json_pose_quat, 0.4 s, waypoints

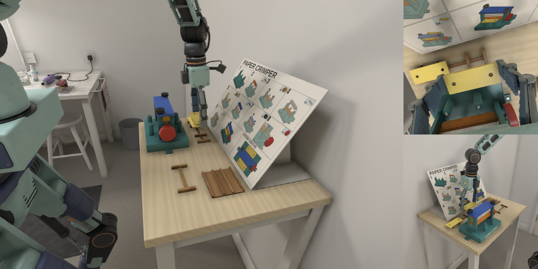R 514 175 87, 7 0 -100, -1 -100 0, 99. Base. Camera 329 -490 399, 25 84 -49, 96 -27 2
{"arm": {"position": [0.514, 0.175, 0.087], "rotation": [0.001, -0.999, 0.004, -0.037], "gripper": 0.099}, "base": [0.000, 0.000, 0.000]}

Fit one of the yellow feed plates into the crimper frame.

{"arm": {"position": [0.460, 0.212, 0.106], "rotation": [0.000, -0.999, 0.003, -0.034], "gripper": 0.093}}
